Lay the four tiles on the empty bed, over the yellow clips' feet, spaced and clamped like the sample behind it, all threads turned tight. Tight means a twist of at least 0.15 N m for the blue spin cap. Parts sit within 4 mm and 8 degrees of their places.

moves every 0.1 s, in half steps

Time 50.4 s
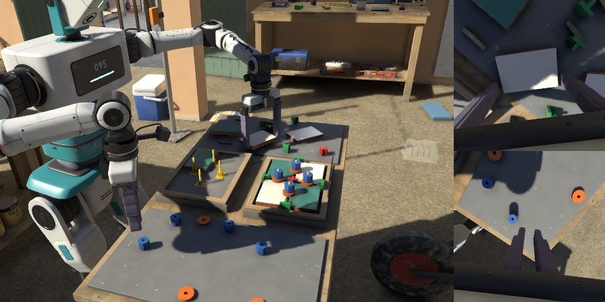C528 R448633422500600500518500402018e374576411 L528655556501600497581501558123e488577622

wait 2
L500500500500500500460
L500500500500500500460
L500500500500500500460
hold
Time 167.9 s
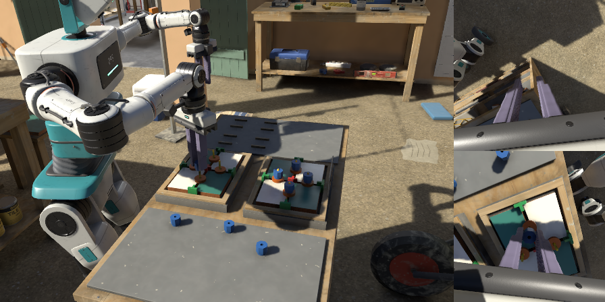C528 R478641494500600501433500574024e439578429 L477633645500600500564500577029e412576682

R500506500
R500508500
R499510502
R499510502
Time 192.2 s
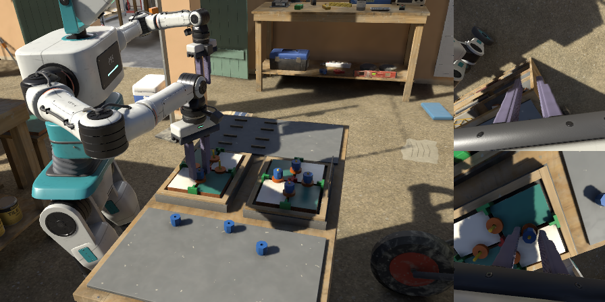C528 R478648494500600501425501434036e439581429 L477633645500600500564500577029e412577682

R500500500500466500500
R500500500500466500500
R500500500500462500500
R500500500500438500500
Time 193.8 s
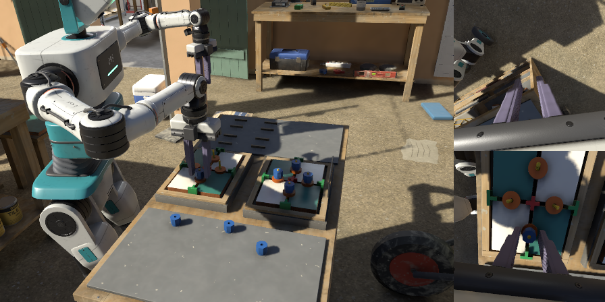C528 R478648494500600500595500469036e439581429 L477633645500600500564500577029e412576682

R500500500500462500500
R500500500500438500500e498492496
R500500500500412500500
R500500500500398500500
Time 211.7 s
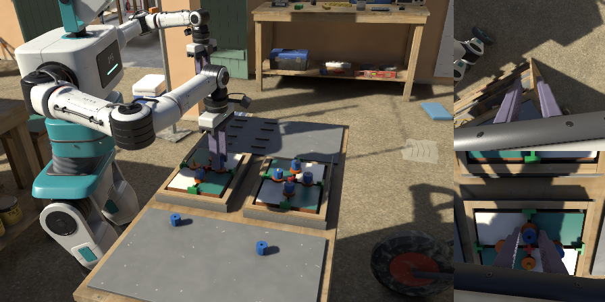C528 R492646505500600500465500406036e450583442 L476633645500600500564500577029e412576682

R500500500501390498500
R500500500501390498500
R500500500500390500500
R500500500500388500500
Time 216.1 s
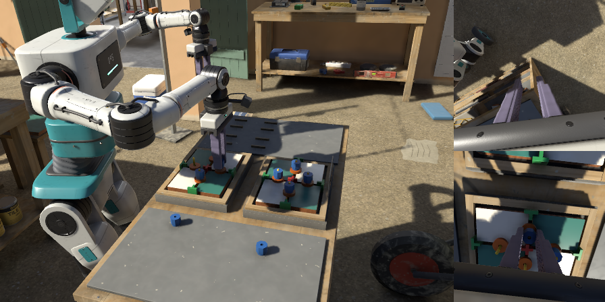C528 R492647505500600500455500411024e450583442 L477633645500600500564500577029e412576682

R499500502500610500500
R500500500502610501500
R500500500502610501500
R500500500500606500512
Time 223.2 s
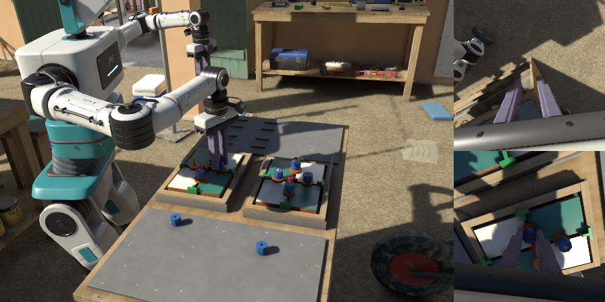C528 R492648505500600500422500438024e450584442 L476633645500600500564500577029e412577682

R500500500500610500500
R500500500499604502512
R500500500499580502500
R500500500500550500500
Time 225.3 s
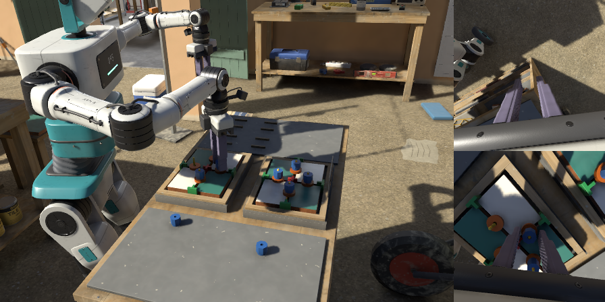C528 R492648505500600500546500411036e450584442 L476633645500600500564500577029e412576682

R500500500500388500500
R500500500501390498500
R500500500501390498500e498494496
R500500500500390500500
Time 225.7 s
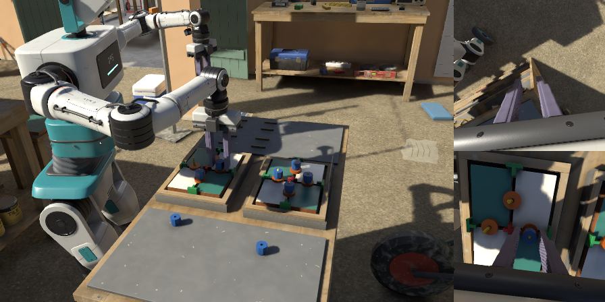C528 R492648505500600501597500475036e450583442 L477633645500600500564500577029e412576682

R500500500500390500500
R500500500500390500500
R500500500500388500500
R500498500500388500500
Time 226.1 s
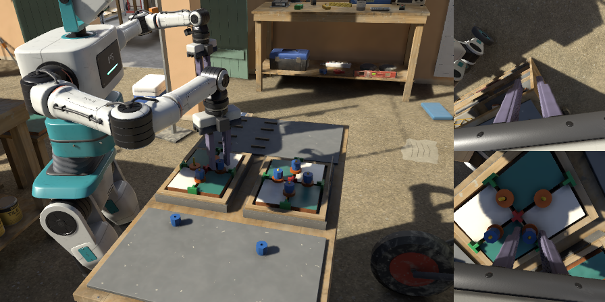C528 R492648505500600501583500556036e450583442 L477633645500600500564500577029e412576682

R500500500500390500500
R500500500501390498500
R500500500501390498500
R501500498500390500500
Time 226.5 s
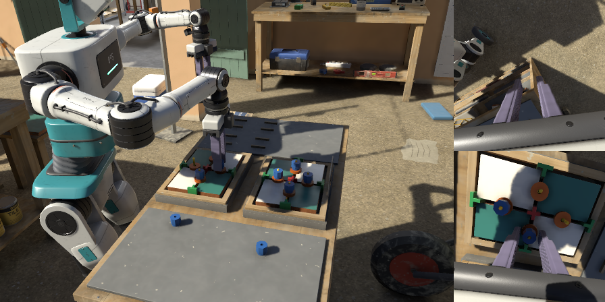C528 R492648505500600501515499599036e450583442 L477633645500600500564500577029e412576682

R500500500498390499500
R500500500498394499464e502490501
R500500500500416500500
R500500500500444500500
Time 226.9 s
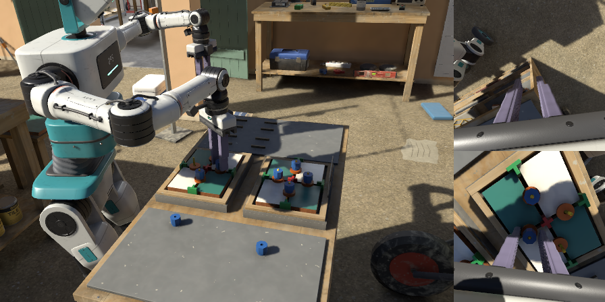C528 R492648505500600500443500582030e450582442 L476633645500600500564500577029e412576682

R500498500500472500500
R500500500500500500500
R500500500500546500500
R500500500500588500500
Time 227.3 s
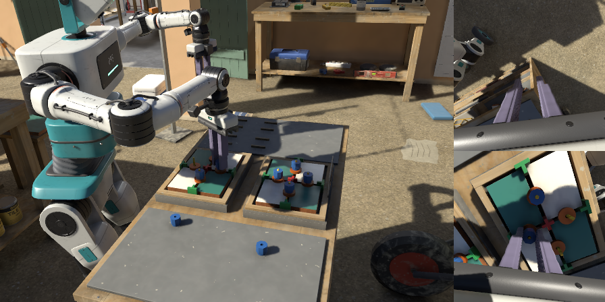C528 R492648505500600500445500583024e450582442 L477633645500600500564500577029e412576682

R500500500500608500500
R500500500500612500500
R500500500500612500500
R500500500500610500500
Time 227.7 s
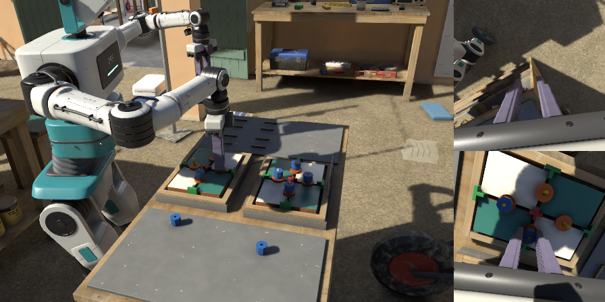C528 R492648505500600500524500597024e450583442 L477633645500600500564500577029e412576682

R500500500502610501500
R500500500502610501500e498496496
R500500500500610500500
R500500500499612502500
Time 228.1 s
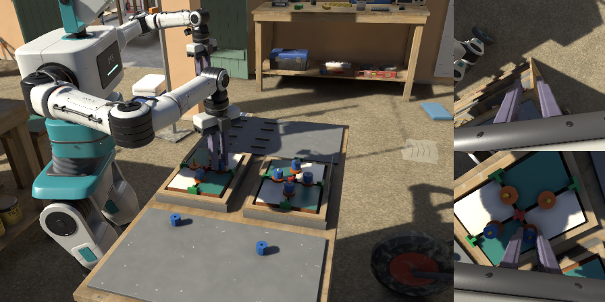C528 R492648505500600501588499548024e450582442 L477633645500600500564500577029e412576682

R500500500499612502500
R500500500500610500500
R500500500500610500500
R500500500500612500500
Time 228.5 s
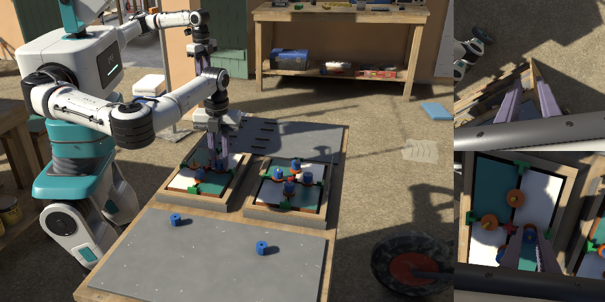C528 R492648505500600500594500466024e450583442 L477633645500600500564500577029e412576682

R500500500500612500500
R500500500500610500500
R500500500500610500500e498496496
R500500500500610500500
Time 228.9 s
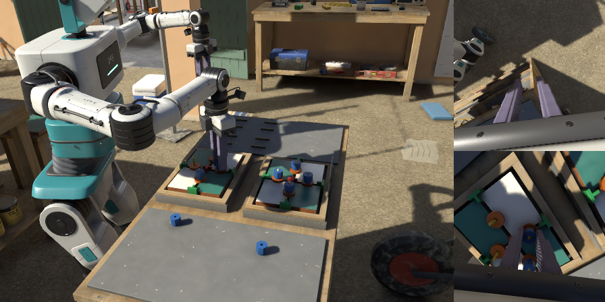C528 R492648505500600500538500407024e450584442 L477633645500600500564500577029e412576682

R500500500500610500500
R500500500500612500500
R500500500500612500500
R500500500500610500500
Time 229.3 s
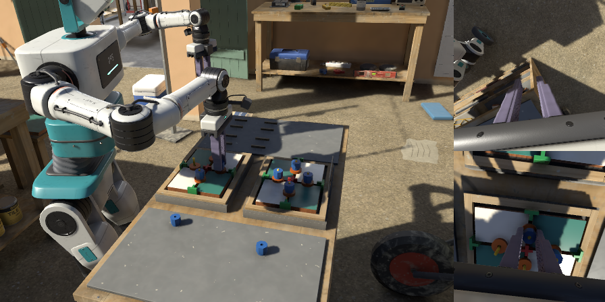C528 R492648505500600500456500410024e450584442 L477633645500600500564500577029e412576682

R500500500500610500500
R500500500500612500500
R500500500500612500500e500500500
R500500500500606500512
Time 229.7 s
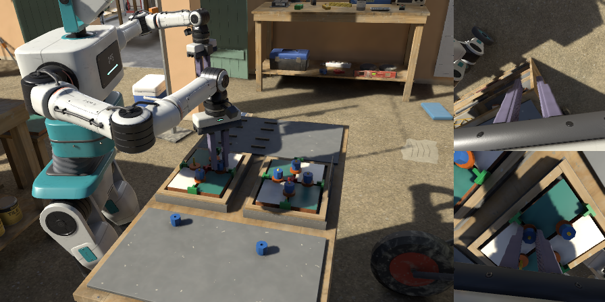C528 R492648505500600500404500472024e450585442 L477633645500600500564500577029e412576682

R500500500500580500500
R500500500500548500500
R500500500500522500500
hold
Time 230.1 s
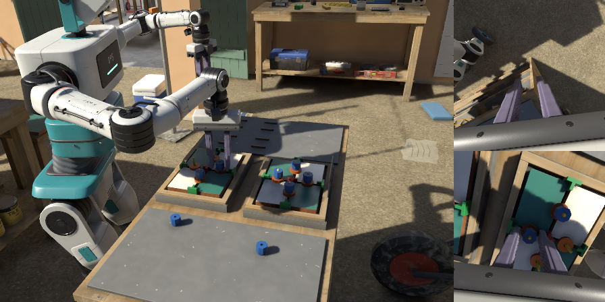C528 R492648505500600500401500514036e450586442 L477633645500600500564500577029e412576682

hold
hold
hold
R500500500500456500500
R500500500500412500500
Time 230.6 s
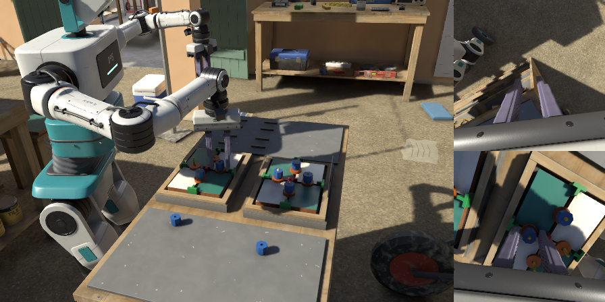C528 R492648505500600500400500491036e450585442 L477633645500600500564500577029e412576682

R500500500500396500500
R500500500500394500500
R500500500500394500500
R500500500500400500500e499492497
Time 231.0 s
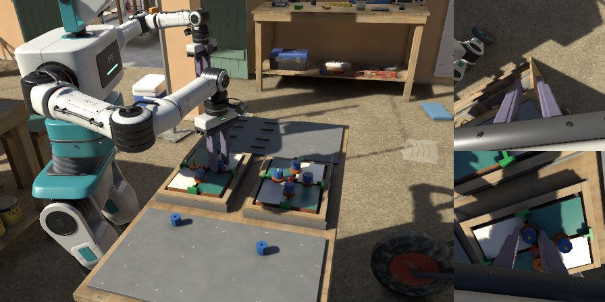C528 R492648505500600500436500423036e450585442 L477633645500600500564500577029e412576682

R500500500500424500500
R500500500500450500500
R500500500500462500500
R500500500501464498500
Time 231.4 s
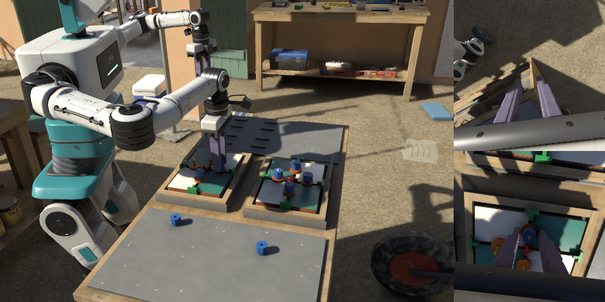C528 R492648505500600500471500404036e450584443 L477633645500600500564500577029e412576682

R500500500501466498500
R500500500500462500500
R500500500500436500500
R500500500500408500500
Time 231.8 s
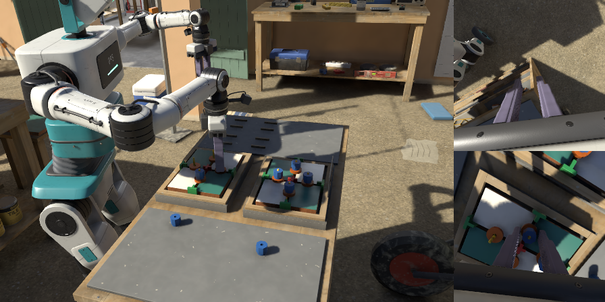C528 R492648505500600500512500401036e450584442 L477633645500600500564500577029e412576682

R500500500500396500500
R500500500500394500500
R500500500500394500500
R500500500500400500500
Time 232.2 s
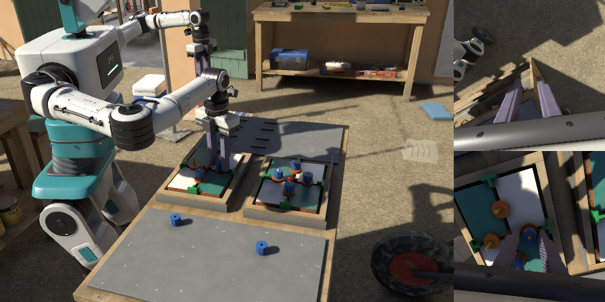C528 R492648505500600500579500439036e450584442 L477633645500600500564500577029e412576682

R500500500501424498500
R502500501501450498500e498494496
R500500500500464500500
R500500500500466500500
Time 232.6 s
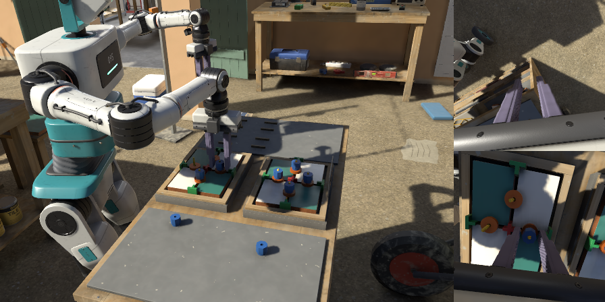C528 R492648505500600501596500474036e450583442 L477633645500600500564500577029e412576682

R500500500500466500500
R500500500500466500500
R500500500500464500500
R500500500500464500500
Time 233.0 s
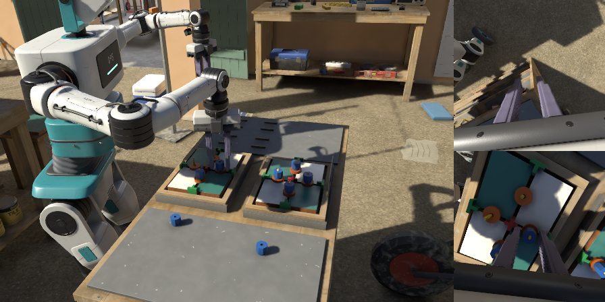C528 R492648505500600501600500501036e450583442 L477633645500600500564500577029e412576682

R500500500500466500500
R500500500500466500500
R500500500500466500500
R500500500500460500500
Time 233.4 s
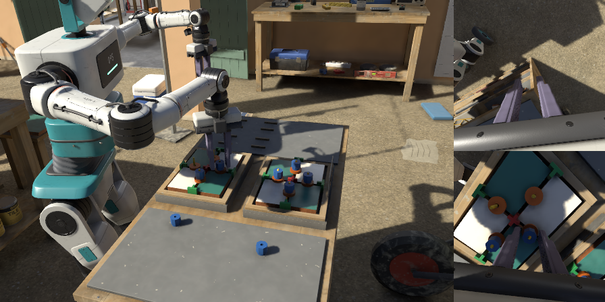C528 R492648505500600501596500527036e450583442 L477633645500600500564500577029e412576682

R500500500500436500500
R500500500500416500464
R500500500500440500500
R500500500500476500500
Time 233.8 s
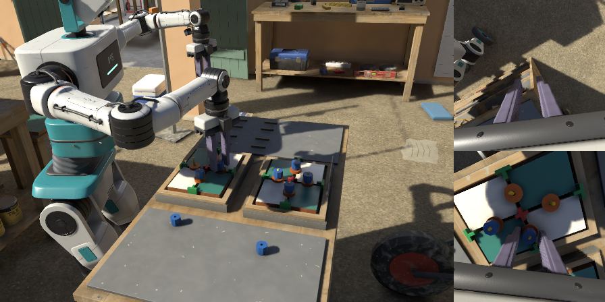C528 R492648505500600501574500567036e450583442 L477633645500600500564500577029e412576682

R500500500500492500500
R500500500500496500500
R500500500500496500500
R500500500500496500500
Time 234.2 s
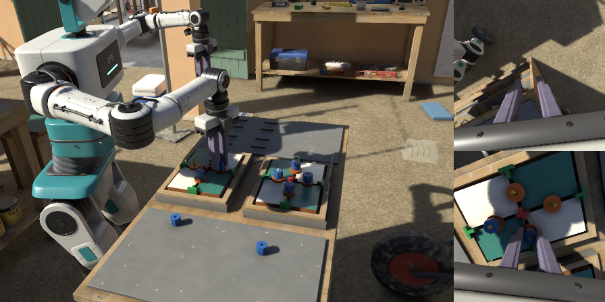C528 R492648505499600501572500570024e450583442 L477633645500600500564500577029e412576682

hold
R500500500498506499500
R500500500498544499500
R500500500500586500500
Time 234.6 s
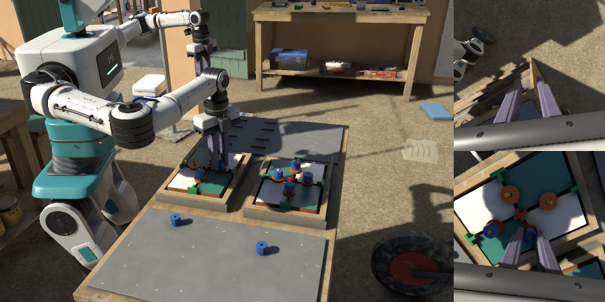C528 R492648505500600500585500552024e450583442 L477633645500600500564500577029e412576682

R500500500502604501500e498498496
R500500500500606500500
R500500500500606500500
R500500500500606500500
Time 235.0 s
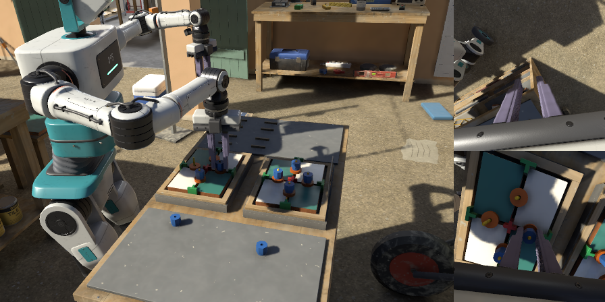C528 R492649505500600501597500475024e450583442 L477633645500600500564500577029e412576682

R500500500500606500500
R500500500500608500500
R500500500500608500500
R500500500500606500500e502494501
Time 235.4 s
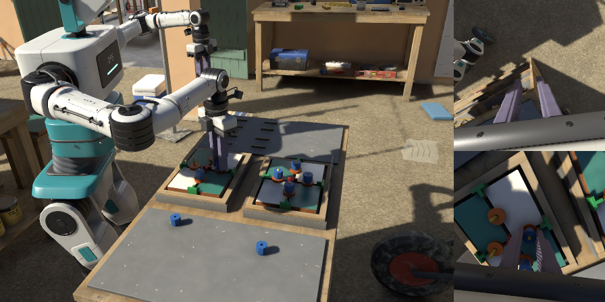C528 R492649505500600500549500413024e450584442 L477633645500600500564500577029e412576682

R500500500500606500500
R500500500502606501500
R500500500502606501500
R500500500499608502500
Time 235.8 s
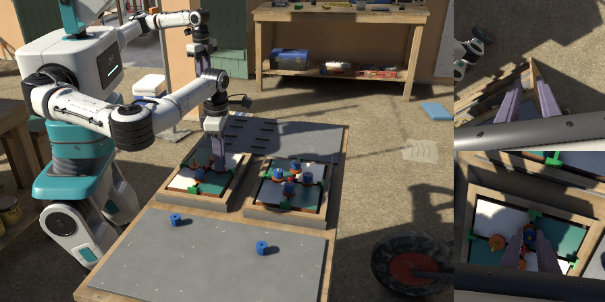C528 R492649505500600501471501404024e450584442 L477633645500600500564500577029e412577682

R500500500499608502500
R500500500500602500500
R500500500502578501500
R500500500502552501500
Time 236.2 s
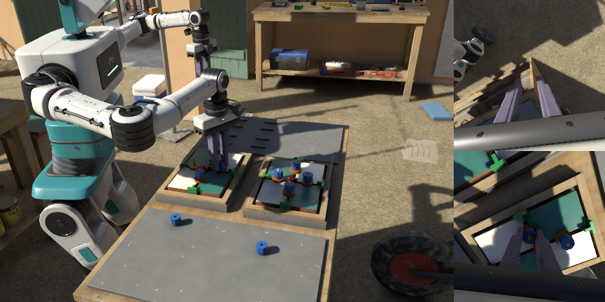C528 R492649505500600500418500442024e450585442 L477633645500600500564500577029e412577682

R500500500502540501500
R500500500502534501500
R500500500502522501500
hold
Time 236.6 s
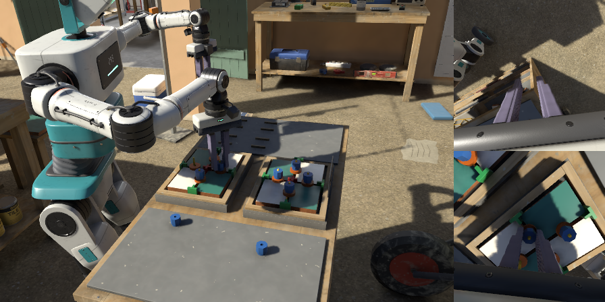C528 R492649505500600500409500459024e450585442 L477633645500600500564500577029e412577682

hold
R500500500502502501512
hold
hold
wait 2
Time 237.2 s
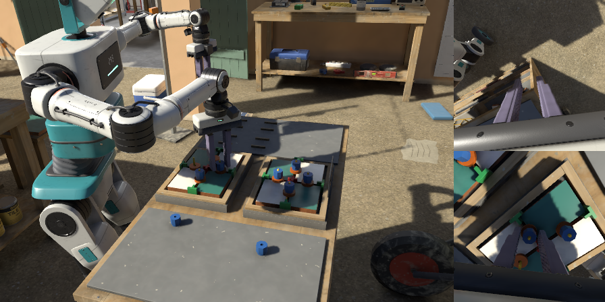C528 R492649505500600500408500460036e450585442 L477633645500600500564500577029e412577682

R500500500500500500500
R499496502
R499478502
R499458497500498500500
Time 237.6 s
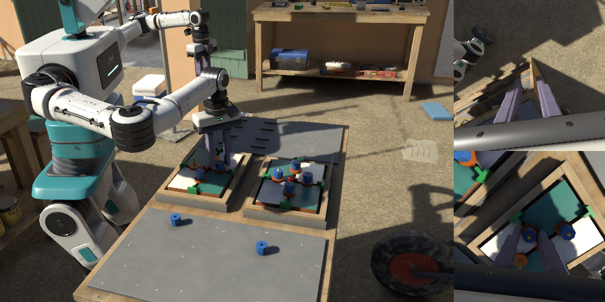C528 R492648505500600500408500460036e450584442 L477633645500600500564500577029e412577682

R504450486500488500503
R509450468500472500500
R517456443500450500500
R525464422500432500500
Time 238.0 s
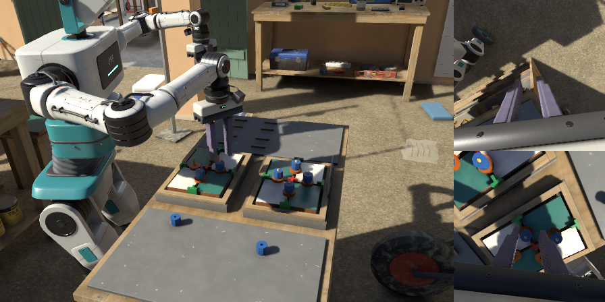C528 R494636498501600500419501441039e448580439 L477633645500600500564500577029e412577682

R526474411499422502500
R528482409500418500500
R528488409500418500500
R528494409498420499500e478488478
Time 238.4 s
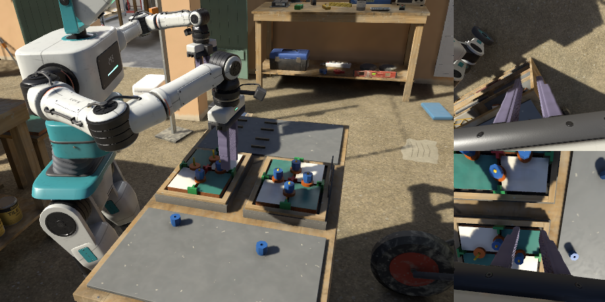C528 R500632478500600501466501406039e442578432 L477633645500600500564500577029e412577682

R528498409498420499500
R528500409498418499500
R528506409500418500500
R528510409500418500500
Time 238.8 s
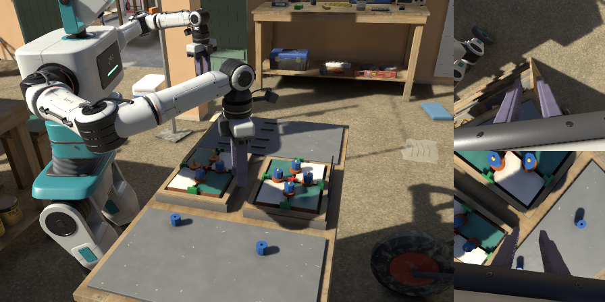C528 R506632458499600500526501403039e438577429 L476633645500600500564500577029e412576682

R528514409499418497500
R528518409499418497500
R528528409498418499500
R527536414498422499500
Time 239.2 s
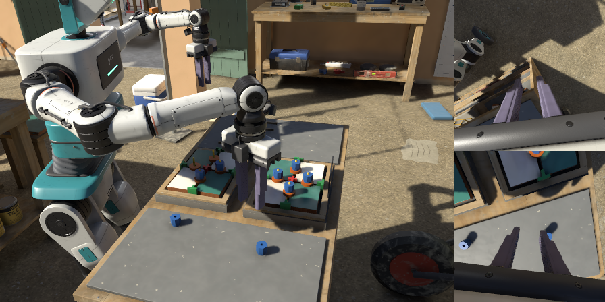C528 R512636438500600501577501436039e438578429 L476633645500600500564500577029e412576682

R524546428498434499500
R516554445498448499500
R511550469498470499500
R506538490498488499500
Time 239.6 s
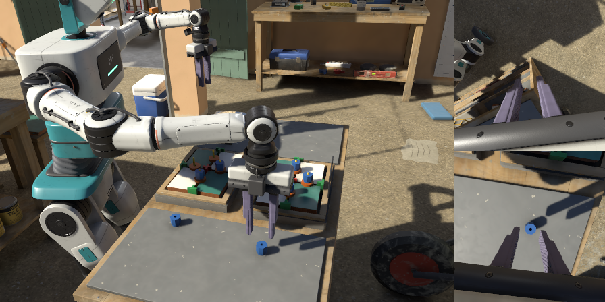C528 R516647426500600500595501470039e441582432 L477633645500600500564500577029e412576682

R501520498
hold
hold
hold
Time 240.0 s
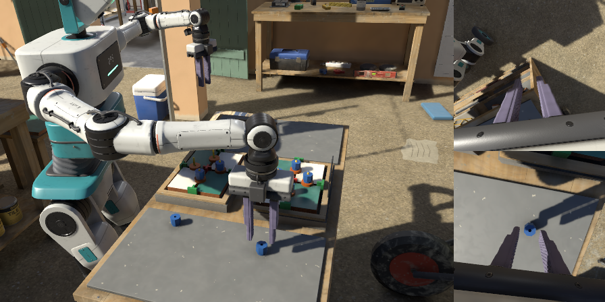C528 R516649425500600500596500471039e441583431 L477633645500600500564500577029e412576682

R502520501
R502540501
R502538501500498500500
R502526501
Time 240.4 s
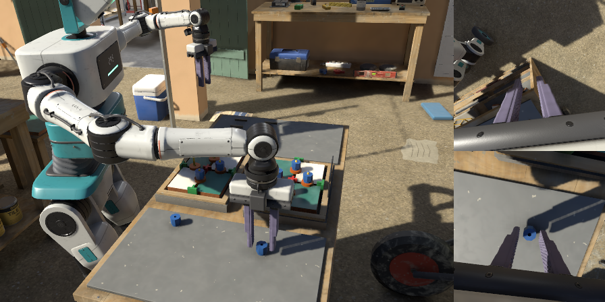C528 R516655426500600500596500471039e441585432 L477633645500600500564500577029e412576682

R502516501
R500510500
R500504500
hold
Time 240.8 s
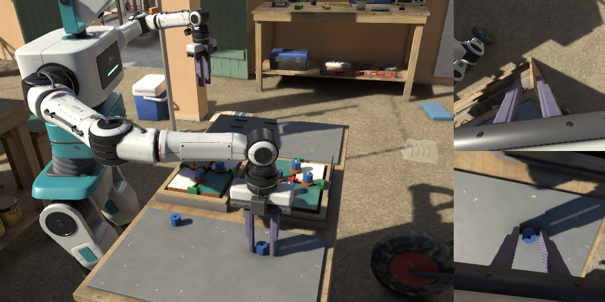C528 R516658426500600500596500472039e441586432 L477633645500600500564500577029e412576682

R500500500500500500461
hold
hold
hold
hold
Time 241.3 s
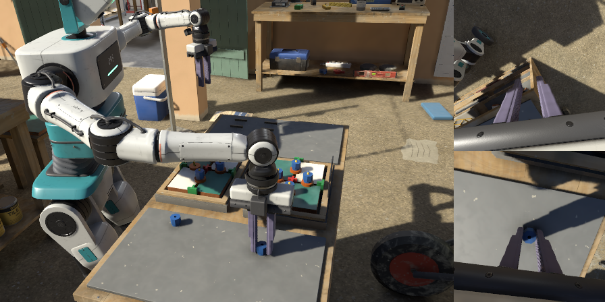C528 R516658426500600500596500472024e441586432 L477633645500600500564500577029e412576682

hold
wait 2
R497478505500496500500
R494456515500486500500
R479444539500464500500
